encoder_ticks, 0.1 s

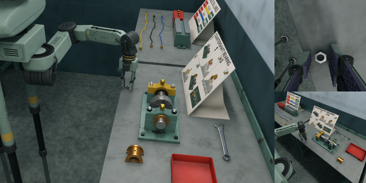R joints -92 95 79 119 -100 -97 76, 578 227 881, 0 0 -100, 97 -23 0, 30. Torso joints 619. Base. Camera 683 -1016 1651, -3 84 -55, 99 8 6
997,3129,2947,3397,913,941,2912,30,619,0,0,2048

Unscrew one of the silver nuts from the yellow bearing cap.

997,3129,2947,3397,913,941,2912,0,619,0,0,2048
